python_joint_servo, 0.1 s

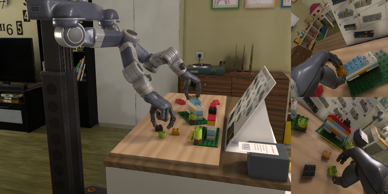R joints -53 81 118 111 -30 -54 -80, 469 -214 69, 0 0 -100, 100 -7 0, 43, tips 15 17 124, 24 76 125, 6 76 125, -10 40 66, -21 39 59. L joints 27 54 -76 91 16 -96 78, 545 128 105, 0 1 -100, -88 -48 0, 26, tips 15 -25 124, 24 -66 125, 6 -67 124, -10 -43 56, -22 -42 51. Torso joints 601. Base. Camera 716 -1287 456, -27 93 -24, 96 28 -1
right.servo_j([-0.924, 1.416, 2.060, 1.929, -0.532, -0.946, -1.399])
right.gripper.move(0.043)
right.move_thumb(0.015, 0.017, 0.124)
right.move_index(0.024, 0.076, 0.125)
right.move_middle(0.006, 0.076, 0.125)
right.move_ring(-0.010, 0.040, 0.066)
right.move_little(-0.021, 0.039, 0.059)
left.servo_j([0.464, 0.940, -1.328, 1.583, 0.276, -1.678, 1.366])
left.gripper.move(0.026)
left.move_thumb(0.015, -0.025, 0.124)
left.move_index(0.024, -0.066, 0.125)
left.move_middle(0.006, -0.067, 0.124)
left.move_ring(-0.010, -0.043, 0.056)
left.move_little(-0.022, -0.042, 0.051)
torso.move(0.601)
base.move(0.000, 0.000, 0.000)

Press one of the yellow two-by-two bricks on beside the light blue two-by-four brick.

right.servo_j([-0.923, 1.417, 2.059, 1.926, -0.536, -0.944, -1.397])
right.move_index(0.025, 0.075, 0.125)
right.move_middle(0.006, 0.075, 0.125)
left.servo_j([0.465, 0.927, -1.337, 1.569, 0.268, -1.664, 1.369])
left.gripper.move(0.010)
left.move_thumb(0.021, -0.067, 0.105)
left.move_index(0.021, -0.044, 0.117)
left.move_middle(0.005, -0.048, 0.116)
left.move_ring(-0.010, -0.042, 0.056)
left.move_little(-0.021, -0.041, 0.051)
